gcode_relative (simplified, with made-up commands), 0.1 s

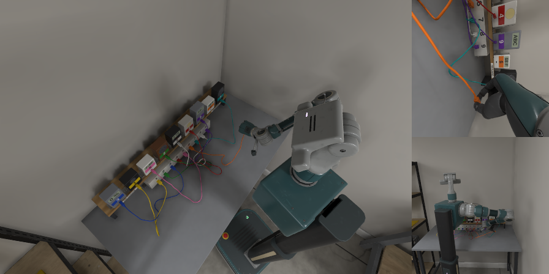R 461 -264 104, 34 -59 -73, 88 48 1, 0, tips 15 37 124, 16 59 126, 7 45 63, -10 43 56, -22 42 51. Base. Camera 30 368 1119, 44 -33 -83, -60 -80 0

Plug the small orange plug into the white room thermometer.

G91 G1 X17.6 Y6.4 Z6.5 A-1.0 B-0.8 C6.3 S0.0
